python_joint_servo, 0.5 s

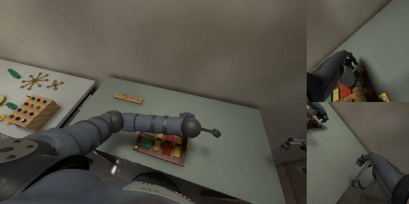R joints 74 111 -93 123 -88 35 168, 358 -443 164, 0 0 -100, 94 34 0, 54, tips 15 12 124, 24 81 126, 6 81 126, -10 40 66, -21 39 59. L joints 43 7 -79 100 7 -94 79, 445 -76 33, 0 0 -100, -100 1 0, 15, tips 18 -26 107, 18 -68 107, 7 -44 74, -10 -40 66, -21 -39 59. Torso joints 780. Base. Camera 121 21 633, 58 17 -80, 28 -96 0
right.servo_j([1.294, 1.937, -1.623, 2.152, -1.528, 0.617, 2.933])
right.gripper.move(0.054)
right.move_thumb(0.015, 0.012, 0.124)
right.move_index(0.024, 0.081, 0.126)
right.move_middle(0.006, 0.081, 0.126)
right.move_ring(-0.010, 0.040, 0.066)
right.move_little(-0.021, 0.039, 0.059)
left.servo_j([0.749, 0.123, -1.386, 1.747, 0.124, -1.637, 1.386])
left.gripper.move(0.015)
left.move_thumb(0.018, -0.026, 0.107)
left.move_index(0.018, -0.068, 0.107)
left.move_middle(0.007, -0.044, 0.074)
left.move_ring(-0.010, -0.040, 0.066)
left.move_little(-0.021, -0.039, 0.059)
torso.move(0.780)
base.move(0.000, 0.000, 0.000)

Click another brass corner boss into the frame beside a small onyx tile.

right.move_middle(0.006, 0.082, 0.126)
right.move_little(-0.022, 0.039, 0.059)
left.servo_j([0.727, 0.126, -1.402, 1.728, 0.101, -1.610, 1.398])
